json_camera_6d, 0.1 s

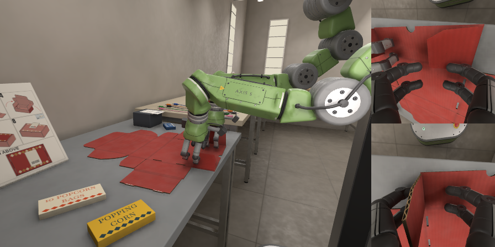R 114 92 845, -3 97 24, -33 22 -92, 42, tips 18 -29 131, 18 29 130, -18 28 130, -18 -29 130. L 34 100 708, -1 77 63, -36 59 -72, 40, tips 18 30 131, 18 -26 130, -18 -27 131, -18 26 130. Base. Camera 300, 2 -97 -25
{"right": {"position": [0.114, 0.092, 0.845], "rotation": [0.942, 0.112, -0.316, -0.333, 0.216, -0.918], "gripper": 0.042, "thumb": [0.018, -0.029, 0.131], "index": [0.018, 0.029, 0.130], "middle": [-0.018, 0.028, 0.130], "ring": [-0.018, -0.029, 0.130]}, "left": {"position": [0.034, 0.100, 0.708], "rotation": [0.932, 0.239, -0.274, -0.363, 0.587, -0.724], "gripper": 0.040, "thumb": [0.018, 0.030, 0.131], "index": [0.018, -0.026, 0.130], "middle": [-0.018, -0.027, 0.131], "ring": [-0.018, 0.026, 0.130]}, "base": [0.000, 0.000, 0.000]}

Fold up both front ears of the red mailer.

{"right": {"position": [0.117, 0.100, 0.848], "rotation": [0.943, 0.105, -0.317, -0.333, 0.232, -0.914], "gripper": 0.047, "thumb": [0.018, -0.029, 0.131], "index": [0.018, 0.033, 0.134], "middle": [-0.018, 0.034, 0.133], "ring": [-0.018, -0.029, 0.130]}, "left": {"position": [0.034, 0.106, 0.712], "rotation": [0.932, 0.237, -0.275, -0.363, 0.581, -0.728], "gripper": 0.040, "thumb": [0.018, 0.029, 0.131], "index": [0.018, -0.027, 0.131], "middle": [-0.018, -0.027, 0.131], "ring": [-0.018, 0.027, 0.131]}, "base": [0.000, 0.000, 0.000]}
